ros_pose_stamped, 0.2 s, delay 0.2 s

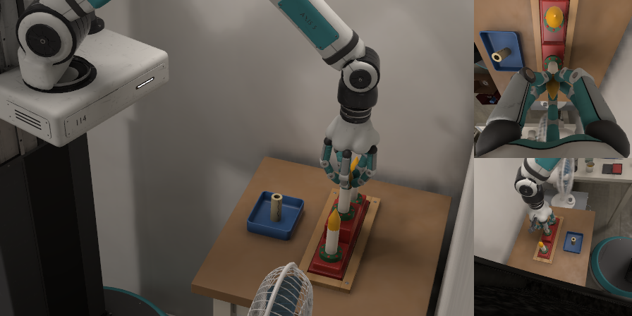R 580 279 165, 0 0 -100, 81 -59 0, 18, tips 0 -17 146, 16 -5 146, 10 14 146, -10 14 146, -17 -6 146. Camera 1155 -909 1125, -48 66 -58, 80 59 2
pose: {position: {x: 0.5802, y: 0.2795, z: 0.1650}, orientation: {x: 0.891, y: 0.455, z: 0.000, w: 0.001}}
gripper: {position: 0.0185}
thumb: {thumb_x: 0.0000, thumb_y: -0.0169, thumb_z: 0.1463}
index: {index_x: 0.0161, index_y: -0.0051, index_z: 0.1463}
middle: {middle_x: 0.0105, middle_y: 0.0137, middle_z: 0.1460}
ring: {ring_x: -0.0105, ring_y: 0.0141, ring_z: 0.1464}
little: {little_x: -0.0167, little_y: -0.0058, little_z: 0.1457}

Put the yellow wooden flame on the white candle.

pose: {position: {x: 0.5798, y: 0.2793, z: 0.1638}, orientation: {x: 0.999, y: 0.054, z: 0.001, w: 0.000}}
gripper: {position: 0.0036}
thumb: {thumb_x: 0.0000, thumb_y: -0.0085, thumb_z: 0.1420}
index: {index_x: 0.0042, index_y: -0.0013, index_z: 0.1402}
middle: {middle_x: 0.0027, middle_y: 0.0046, middle_z: 0.1394}
ring: {ring_x: -0.0035, ring_y: 0.0040, ring_z: 0.1402}
little: {little_x: -0.0057, little_y: -0.0022, little_z: 0.1397}
